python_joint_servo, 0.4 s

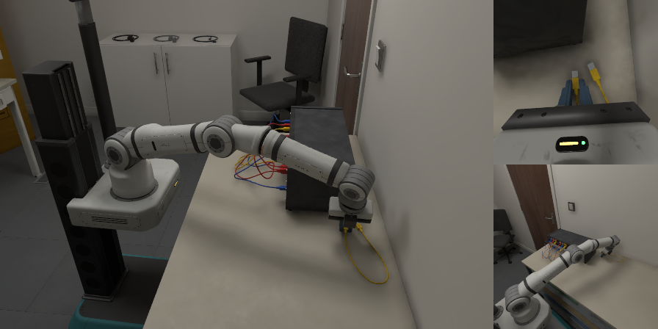R joints 19 66 36 21 84 -110, 772 -162 15, 1 37 -93, 100 -3 0, 12. Torso joints 370. Base. Camera 629 -1067 745, -13 85 -51, 99 15 -1
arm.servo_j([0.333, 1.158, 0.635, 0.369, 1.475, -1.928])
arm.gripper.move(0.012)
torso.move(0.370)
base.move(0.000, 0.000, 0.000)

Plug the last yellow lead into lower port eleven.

arm.servo_j([0.334, 0.900, 1.064, 0.335, 1.241, -1.827])
arm.gripper.move(0.000)
